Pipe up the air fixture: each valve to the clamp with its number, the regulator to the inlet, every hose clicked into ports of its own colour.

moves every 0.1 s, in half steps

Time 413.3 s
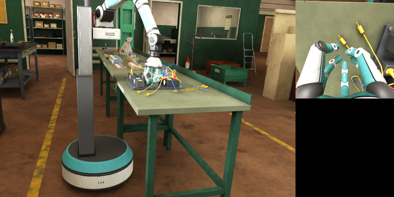C515 R512578635495600493560508579041t500463647i515495647m514520646r486519646l485495647e473438689

R492520499
R488542497500498498500
R485560494
R485564494500498500500
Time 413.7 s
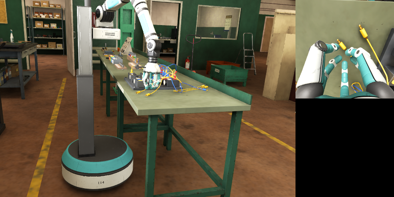C515 R510589634495600494559508580041t500463647i515495647m514520646r486519646l485495647e473443686

R490550497
R496530500
R496520502
R498516502
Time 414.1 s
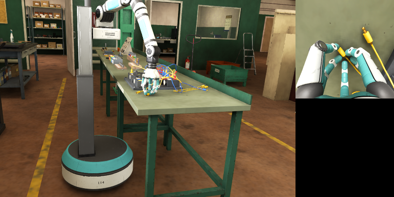C515 R509596634495600494559508580041t500463647i515495647m514520646r486519646l485495647e474450684

R498508502t500500499
Rt500501499
Rt500502498
Rt500504499
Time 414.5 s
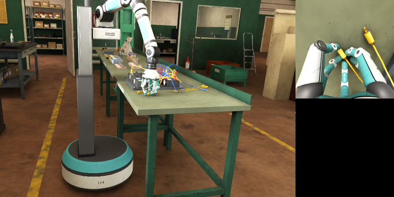C515 R509596634495600493559508580040t500464646i515495647m514519646r486519646l485495647e474451684

R500500502t500504499
Rm500501501r499502501
Rt500502501
Rt500499502m500502502r499503502
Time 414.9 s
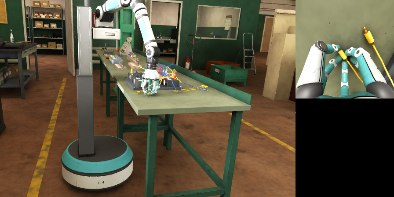C515 R509596634495600494559508580038t500467646i515495647m514519646r486519646l485495647e474451684

Rt500497503i497501500r499504502l503502500
Rt500494502i496502499m500503501l504502499
Rt500493501m500504501r498503501l504502499
Rt500494499i495502498m500505500l506502497
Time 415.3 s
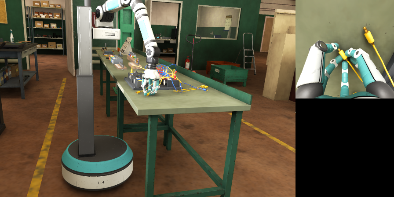C515 R509596634495600494559508580043t500461648i513496647m514520647r486520647l487496647e474451684

Rt500498499i495501498l506502497
Rt500502499m501503500r497502500l506501497
Rt500504500m502501500
hold
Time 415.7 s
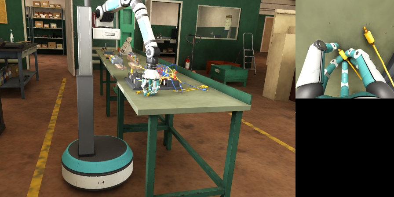C515 R509597634495600494559508580044t500462647i513497647m514522646r485521646l488497646e474451684

Rt500502500m502496501r501499501
Rm502494500r502497500
Rt500502499m502494500
Rt500501499m501496500r502498500
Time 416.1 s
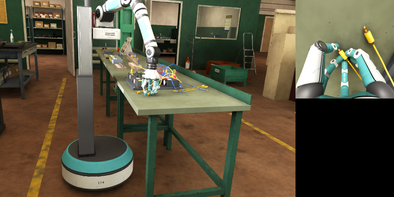C515 R509597634495600494559508580039t500463647i513497647m516516646r486518646l488497646e474451684

Rm500500501
R498496502m498504501r500501501
R498482500504500496500m497508502r499503502
R498466500509500493500m497510501r498503501
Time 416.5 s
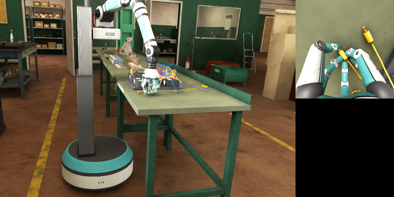C515 R509594634497600496559505580040t500464646i513497647m513521647r487519647l488497646e474450684

R498460500509500493500m500503500r499501500
R498464502507500495500m501498499
R498478502m502496499
hold
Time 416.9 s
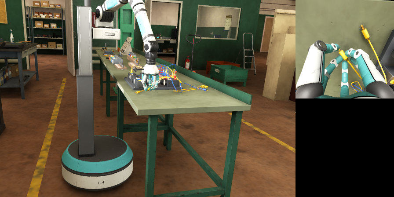C515 R509588634500600500559500581041t500464646i513497647m514521647r486520647l488497646e471445684

hold
hold
hold
Rt500511504m495493500r505493500
hold
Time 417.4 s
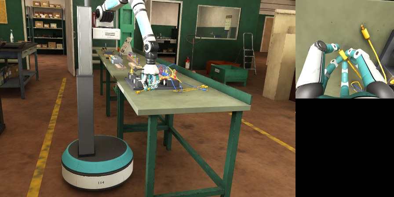C515 R509589634500600500559500581039t500465647i513497647m514519647r486519647l488497646e471445684

Rt500511503m495493500r505493500
Rt500512501m495493500r505493500
Rt500513500m495493499r505493499
Rt500514499m495493499r505493499
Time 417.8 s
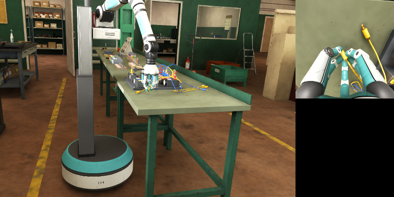C515 R509589634500600500559500581020t500476652i513497647m509513648r492512648l488497646e471445684

Rt500522494m495493499r505492498
hold
Rt500505494m496494497r503495497
Rt500495498m494490494r504493495
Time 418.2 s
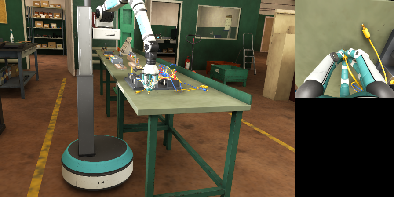C515 R509589634500600500559500581010t500487651i513497647m507511650r493510649l488497646e471445684

Rt500490499m493489493
Rt500496496m494491494r506492494
Rt500505495i495503497m494493495r507492493l505503497
Rt500509497m495494496r509492492
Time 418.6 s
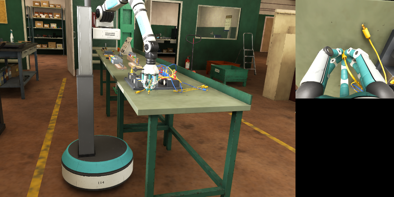C515 R509589634500600500559500581009t500482646i513494647m507507648r493507647l489494646e471445684

R498484502t500508500r510491492
R498458502t500510501m494495496r511491492
R498426502t500514499i494503497r512490492l506503497
R498396502t500517496r513489491l506502497
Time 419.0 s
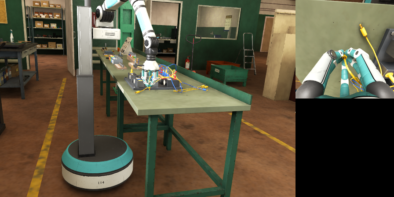C515 R509580634500600500559500581007t500487650i514495647m508509649r495508647l489496646e469439686

R499378512500510500500t500520491m493493495
R497374528500528500500t500521487r512486490l504500498
R494392554502544500500
R490418585502554500500
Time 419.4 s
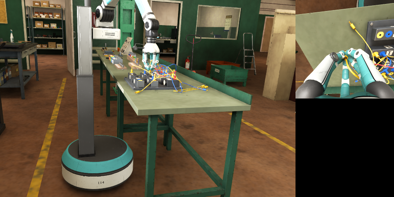C515 R509555640500600500573500568008t500490649i514497647m509511650r496511649l490498645e463420696

R490448608502562500500t500497496r498491496
R489476615502566500500t500490498r496488495
R489492613502566500500t500488498r495486494
R490498608502566500500t500498495m495494496r498487493l505504497
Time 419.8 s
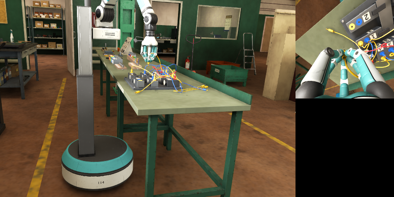C515 R507548664501600500597500526010t500482647i513495647m506508648r491505647l489493646e460407710

R488498603502568500500t500506498i495503498m497495497r504490493l505507497
R489500601500568500500t500509500i496502498r508495495
R489498601500568500500
R491498602502568500500t500512501r505502501
